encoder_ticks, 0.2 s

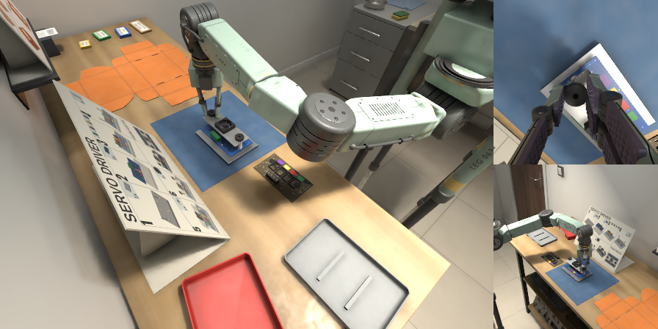R joints 8 100 81 82 81 100 34, 598 -435 84, 0 0 -100, -82 57 0, 24. Torso joints 618. Base. Camera 870 101 564, -38 -50 -78, -80 60 1
2134,3186,2973,2984,2970,3184,2431,24,618,0,0,2048

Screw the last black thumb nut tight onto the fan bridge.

2137,3177,2964,2981,2980,3192,2733,19,618,0,0,2048
